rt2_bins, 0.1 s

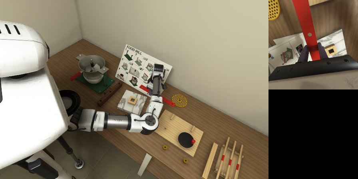R 797 84 920, 0 0 -100, -91 -42 0, 31. Base. Camera 267 -420 1786, 38 52 -77, 86 -51 8

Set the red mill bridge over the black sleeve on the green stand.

0 121 145 133 128 128 129 255 128 128 128
